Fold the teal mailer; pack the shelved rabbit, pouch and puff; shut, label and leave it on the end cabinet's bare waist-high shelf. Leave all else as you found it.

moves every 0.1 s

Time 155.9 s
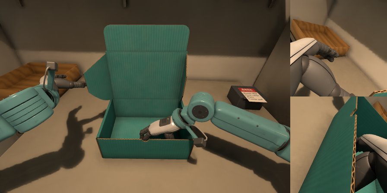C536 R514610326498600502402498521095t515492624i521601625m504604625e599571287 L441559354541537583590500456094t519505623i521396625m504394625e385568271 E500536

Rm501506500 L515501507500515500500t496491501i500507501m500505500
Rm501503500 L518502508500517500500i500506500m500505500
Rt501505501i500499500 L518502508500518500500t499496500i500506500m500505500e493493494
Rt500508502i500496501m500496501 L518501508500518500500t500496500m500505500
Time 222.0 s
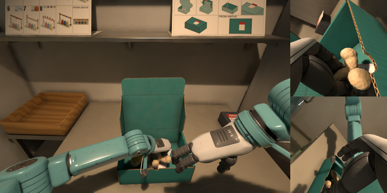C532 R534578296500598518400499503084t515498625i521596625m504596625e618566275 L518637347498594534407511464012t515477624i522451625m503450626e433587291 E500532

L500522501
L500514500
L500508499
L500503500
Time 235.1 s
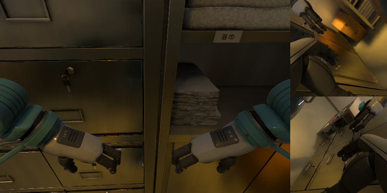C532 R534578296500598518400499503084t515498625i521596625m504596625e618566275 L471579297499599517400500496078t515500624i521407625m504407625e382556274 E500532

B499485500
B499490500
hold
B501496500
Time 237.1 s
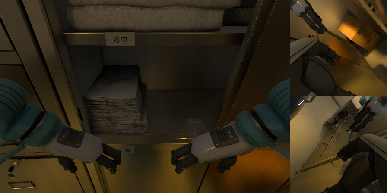C532 R534578296500598518400499503084t515498625i521596625m504596625e621566276 L471579297499599517400500496078t515500624i521407625m504407625e386556275 E500532

B509445499
B508451500
B507457500
B506464500
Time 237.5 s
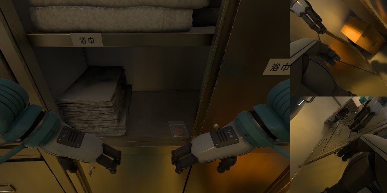C532 R534578297500598518400499503084t515498625i521596625m504596625e618566275 L471579297499599517400499496078t515500624i521407625m504407625e382556275 E500532

B504471500
B503479500
B502488500
hold
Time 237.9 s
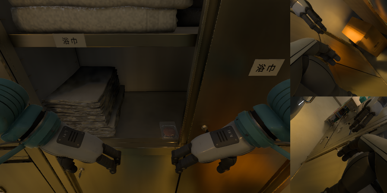C532 R534578297500598518400499503084t515498625i521596625m504596625e618566275 L471579297499599517400499496078t515500624i521407625m504407625e382556275 E500532

hold
hold
hold
hold
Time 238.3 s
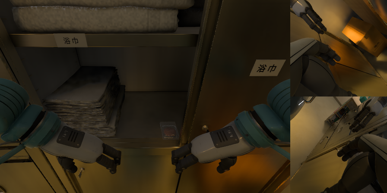C532 R534578296500598518400499503084t515498625i521596625m504596625e618566275 L471579297499599517400500496078t515500624i521407625m504407625e383556275 E500532

hold
hold
L506501508500498500500
L513503518500495500500
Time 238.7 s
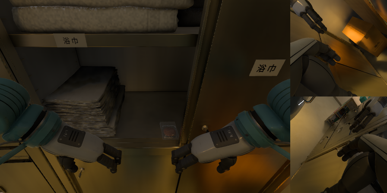C532 R534578297500598518400499503084t515498625i521596625m504596625e618566276 L472579298499598517400500495078t515500624i521407625m504407625e384556276 E500532

L521506529500491499500
L527507536500488499500
L530507540500487499500
L531507542500487499500
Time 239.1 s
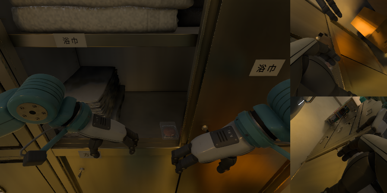C532 R534578296500598518400499503084t515498625i521596625m504596625e618566275 L482582312497599516402500480078t515500624i521407625m504407625e394559286 E500532

L531508542500487499500
L531508542500487499500
L531509541500488499500
L531510541501488499500
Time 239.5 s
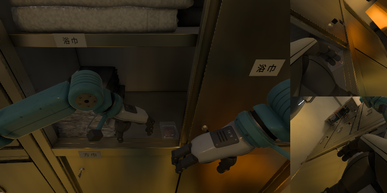C532 R534578296500598518400499503084t515498625i521596625m504596625e618566275 L494585328495599514407501464078t515500624i521407625m504407625e410560295 E500532

L532512540501489499500
L532514539501490499500
L531515539500490499500
L531516539500490499500
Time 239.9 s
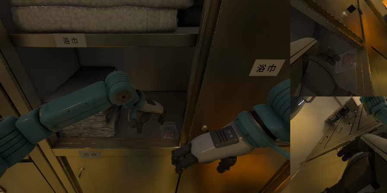C532 R534578296500598518400499503084t515498625i521596625m504596625e618566275 L509591346494599512414501448078t515500624i521407625m504407625e426561301 E500532

L532517538501490499500
L532519535501491499500e544498503
L531526529
L529531522501497500500e540502497
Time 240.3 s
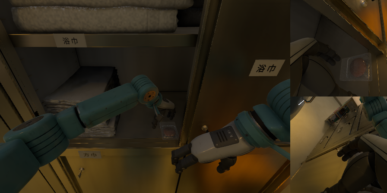C532 R534578297500598518400499503084t515498625i521596625m504596625e618566275 L522600361493599511421501439078t515500624i521407625m504407625e446561302 E500532

L523530514e531500496
L516521509e521497497
L508511505e510498498
hold
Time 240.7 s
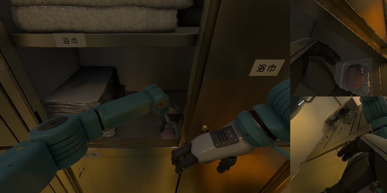C532 R534578296500598518400499503084t515498625i521596625m504596625e618566275 L529609365492599512422501437078t515500624i521407625m504407625e456561301 E500532

hold
hold
L502508500e502500499
L504517500e506501498
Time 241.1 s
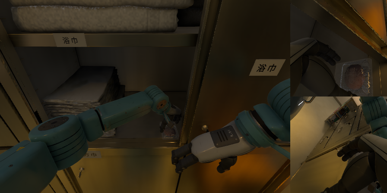C532 R534578296500598518400499503084t515498625i521596625m504596625e618566275 L530610365493599512422502438078t515500624i521407625m504407625e456560301 E500532

L505521501e509505496
L504521501e509508496
L503517501
L501512502
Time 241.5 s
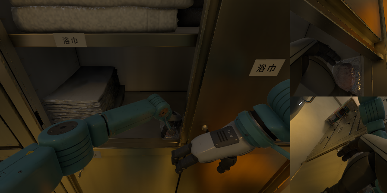C532 R534578296500598518400499503084t515498625i521596625m504596625e618566275 L531618365493599512422502438079t515500624i521407625m504407625e460563300 E500532

L500509501
L499508500500500500500
Lt502498501
Lt503497501
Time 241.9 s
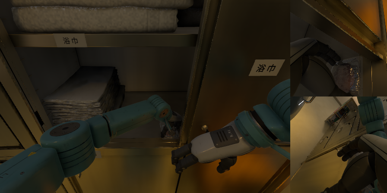C532 R534578297500598518400499503084t515498625i521596625m504596625e618566276 L532619366493599512422502438079t513501624i521407625m504407625e461563300 E500532

Lt503494501i500503500m500503500
Li500505500m500505500
Lt502494500i500505500m500505500
Lt502494500i500506500m500505500
Lt502493500i500506500m500505500
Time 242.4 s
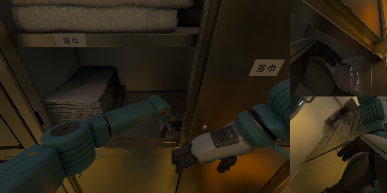C532 R534578297500598518400499503084t515498625i521596625m504596625e618566276 L532619366492599512422502438073t513499624i521412625m504411625e461563300 E500532

Lt502492501i500506500m500505500
Li500506500m500505500
Li500506500m500505500
Li500505500m501505500
Li500505500m501505500
Li500505500m500505500
Li500505500
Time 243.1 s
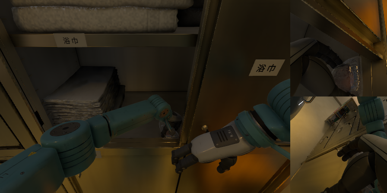C532 R534578297500598518400499503084t515498625i521596625m504596625e618566276 L532619366492599512422502438065t513499624i521421625m504418625e461563300 E500532

Lt502496500i500505500m500505500
Lt502497500i500505500
Li500505500m500505500
Li500505500
Li500505500m500505501
Li500506500
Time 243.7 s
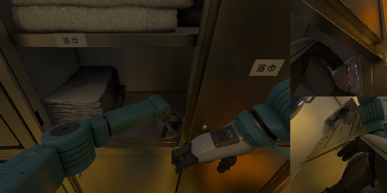C532 R534578297500598518400499503084t515498625i521596625m504596625e618566276 L532619366493599512422502438059t513499624i521427626m504423626e461563300 E500532

Li500506500m500505500
Li500507500m500506500
Lt502498501i500507500m500506500
Li500508500m501506500
Li500509499m501506499
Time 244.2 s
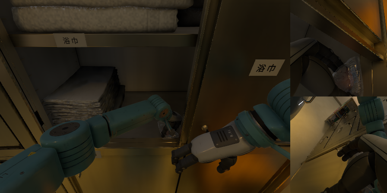C532 R534578297500598518400499503084t515498625i521596625m504596625e618566276 L532619366493599513422503438056t513501624i521431626m504428626e461563300 E500532

Lt502497501i500510499m500507500
Lt502498501i500509499
Li500508499m500506499
Lt502498500i500508499m500507499
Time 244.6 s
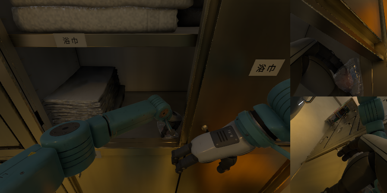C532 R534578297500598518400499503084t515498625i521596625m504596625e618566276 L532619366493599513422502438051t513502624i521439626m504434626e461563300 E500532

Lt503499500i500508499
Li500507499m500505500
Li500507500m500505500
Li500507500m500505500
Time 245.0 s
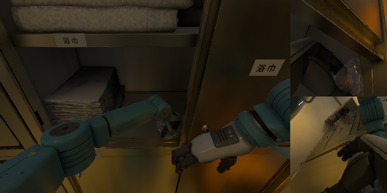C532 R534578297500598518400499503084t515498625i521596625m504596625e618566276 L532619366493599513422502438046t513503624i521444626m504439626e461563300 E500532

Li500508498m500506499
Li500508498m500506500
Lm500506499
L498507500m500506500
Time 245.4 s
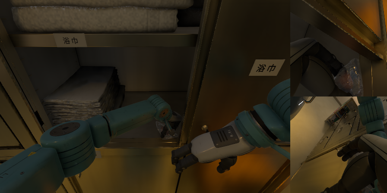C532 R534578297500598518400499503084t515498625i521596625m504596625e618566276 L532619366493599512422502438040t513503624i522451625m504444626e461563300 E500532

Lm500506500
Lm501506500
Lm501506499
Lt502493501m500502499
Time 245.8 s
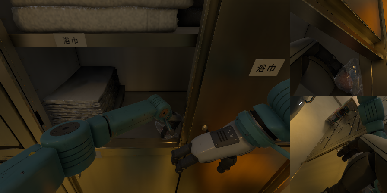C532 R534578297500598518400499503084t515498625i521596625m504596625e618566276 L532619366492599512422502438036t514503624i521452625m504450626e461563300 E500532

Lt502489501i499504498m500502498
Lt502485501i499506497m500503498
Li499506498
Lt502487501m500504499
Lt502487501i499504499m500504499
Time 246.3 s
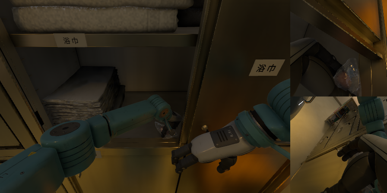C532 R534578297500598518400499503084t515498625i521596625m504596625e618566276 L531619366492599512422501438029t513498624i521456623m504452625e461563300 E500532

L500506501t502486500i500504498m500504499
L499501501m501505499
L498494500t503484500
L496482499t503485499
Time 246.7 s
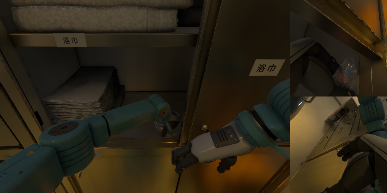C532 R534578296500598518400499503084t515498625i521596625m504596625e618566275 L531618365492599512422501438017t514491624i520462621m504455625e460563300 E500532

L493471497t502487499
L484463494t501489499
L476460489
L470462482500503500500t501491500e454482506
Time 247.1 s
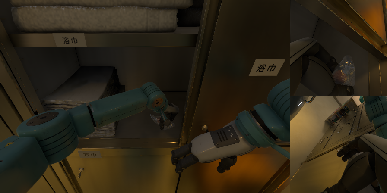C532 R534578296500598518400499503084t515498625i521596625m504596625e618566275 L526606363493599513422502438011t515485624i520462621m505456624e448557303 E500532

L468468474500506500500t501491499
L466475465499509501500
L466480460499512501500t501491499
L466484458500514501500
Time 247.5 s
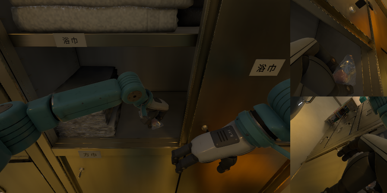C532 R534578296500598518400499503084t515498625i521596625m504596625e618566275 L511592349494599514415502448009t515483624i520461621m505456624e427553302 E500532

L465484458500514501500
L465485457499514501500e457492485
L466486457499513501500
L466489456500512501500
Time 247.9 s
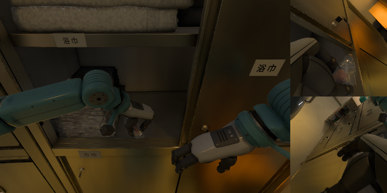C532 R534578296500598518400499503084t515498625i521596625m504596625e618566275 L497586331496599516406502465009t515483624i520461621m505456624e408550296 E500532

L466491455500512502500
L466492455499512502500
L467492456499512501500
L467492455499512501500
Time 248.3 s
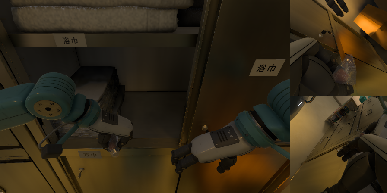C532 R534578296500598518400499503084t515498625i521596625m504596625e618566275 L482582312498598517402501482009t515483624i520461621m505456624e392549285 E500532

L467492457499511501500
L473494464499509501500
L481496474499507501500
L490498486
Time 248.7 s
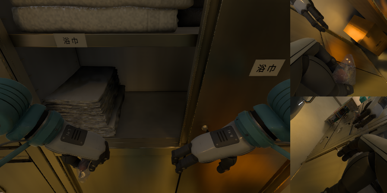C532 R534578297500598518400499503084t515498625i521596625m504596625e618566275 L471579297499598518400500495009t515483624i520461621m505456624e380548273 E500532

hold
L500500500500501500500
hold
hold
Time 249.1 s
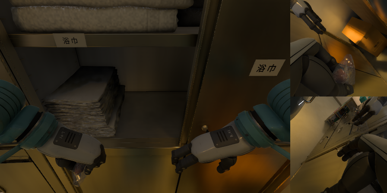C532 R534578296500598518400499503084t515498625i521596625m504596625e618566275 L470579296499598518400500496009t515483624i520461621m505456624e380548272 E500532

hold
hold
B500502500
B499508500
B498517501
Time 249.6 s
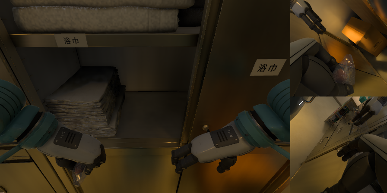C532 R534578296500598518400499503084t515498625i521596625m504596625e618566275 L470579296499598518400499496009t515483624i520461621m505456624e380548272 E500532

B496526501
B495534502
B495542502
B494548502
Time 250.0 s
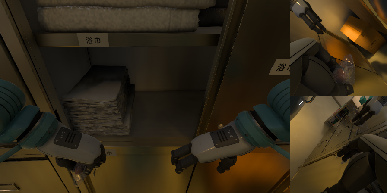C532 R534578297500598518400499503084t515498625i521596625m504596625e620566276 L470579296499598518400499496009t515483624i520461621m505456624e382548272 E500532

B493554502
B492559502
B492562503
B491565503
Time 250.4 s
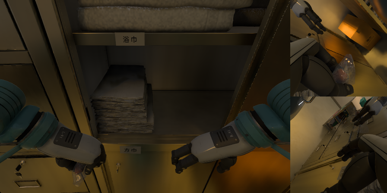C532 R534578297500598518400499503084t515498625i521596625m504596625e618566275 L470579296499598518400500496009t515483624i520461621m505456624e380548272 E500532

B491567503
B491567503
B491566503
B492565503
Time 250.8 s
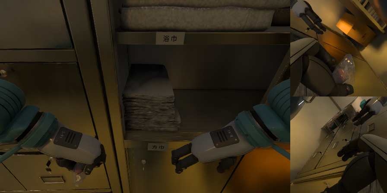C532 R534578296500598518400499503084t515498625i521596625m504596625e622566276 L470579296499598518400500496009t515482624i520461621m505456624e383548272 E500532

B492562503
B492558502
B493552502
B494546502
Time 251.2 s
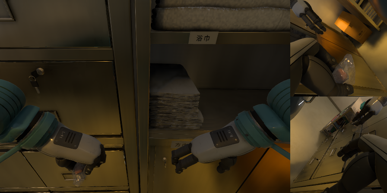C532 R534578297500598518400499503084t515498625i521596625m504596625e621566276 L470579296499598518400500496009t515482624i520461621m505456624e383548272 E500532

B495539502
B496532501
L501500500 B497524501
B498516501
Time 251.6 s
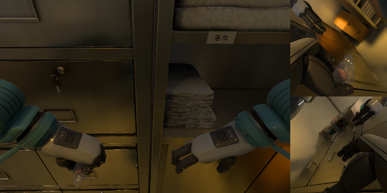C532 R534578296500598518400500503084t515498625i521596625m504596625e619566275 L470579296499598518400500496009t515482624i520461621m505456624e381548272 E500532

B499507501
B500503500
B500506500
B501512500
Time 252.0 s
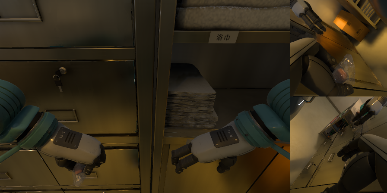C532 R534578297500598518400499503084t515498625i521596625m504596625e618566275 L470579296499598518400499496009t515482624i520461621m505456625e379548272 E500532

B501519500
B501524501
B501529501
B501534501
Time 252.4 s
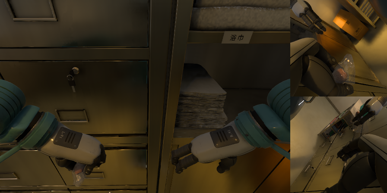C532 R534578296500598518400499503084t515498625i521596625m504596625e619566275 L470579296499598518400499496009t515482624i520461621m505456625e381548272 E500532

B502539501
B502544501
B502548501
B502552501
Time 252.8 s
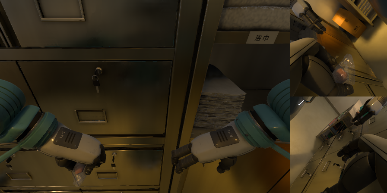C532 R534578296500598518400499503084t515498625i521596625m504596625e621566275 L470579296499598518400500496009t515482624i520461621m505456625e382548272 E500532

B503556501
B503559501
B503562501
B503565501
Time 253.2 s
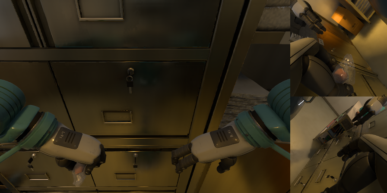C532 R534578296500598518400499503084t515498625i521596625m504596625e621566275 L470579296499598518400500496009t515482624i520461621m505456625e383548272 E500532

B503567502
B503569502
B503570502
B503571501
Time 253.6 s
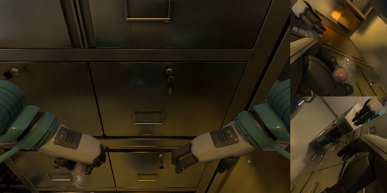C532 R534578296500598518400499503084t515498625i521596625m504596625e622566275 L470579296499598518400500496009t515482624i520460621m505456625e384548272 E500532

B503572501
B503572502
B503572502
B504571501
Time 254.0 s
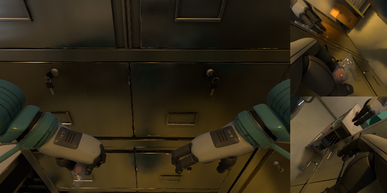C532 R534578296500598518400499503084t515498625i521596625m504596625e622566275 L470579296499598518400500496009t515482624i520460621m505456625e384548272 E500532

B504570501
B503568502
B502566502
B503563501
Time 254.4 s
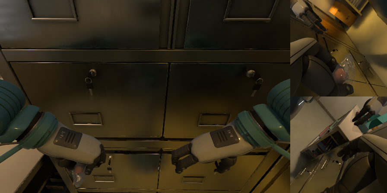C532 R534578297500598518400499503084t515498625i521596625m504596625e622566275 L470579296499598518400500496009t515482624i521460621m505456625e383548272 E500532

B503561501
B503558501
B502554501
B502550501
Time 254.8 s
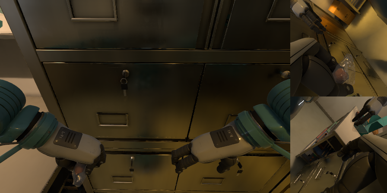C532 R534578296500598518400499503084t515498625i521596625m504596625e621566275 L470579296499598518400500496009t515482624i521460622m505456625e383548272 E500532

B502546501
B502542501
B502537501
B501532501
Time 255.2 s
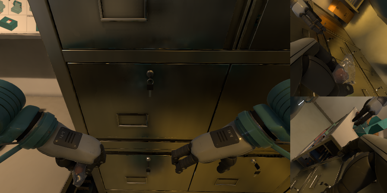C532 R534578296500598518400499503084t515498625i521596625m504596625e620566275 L470579296499598518400500496009t515482624i521460622m505456625e382548272 E500532

B501527501
B501521501
B501516500
B501510500
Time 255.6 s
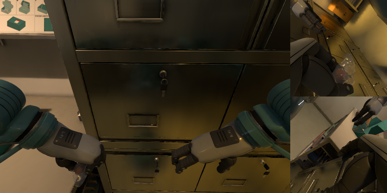C532 R534578296500598518400499503084t515498625i521596625m504596625e619566275 L470579296499598518400500496009t515482624i521460622m505456625e380548272 E500532

B500505500
B500503500
B500506500
B501511500
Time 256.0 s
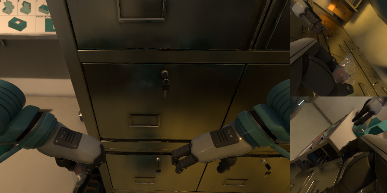C532 R534578297500598518400499503084t515498625i521596625m504596625e618566275 L470579296499598518400499496009t515482624i521460622m505456625e379548272 E500532

B501518501
B501524501
B501529501
B501533500
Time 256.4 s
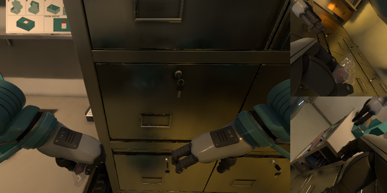C532 R534578297500598518400499503084t515498625i521596625m504596625e620566275 L470579296499598518400499496009t515482624i521460622m505456625e381548272 E500532

B502538500
B502543501
B502547501
B502551501
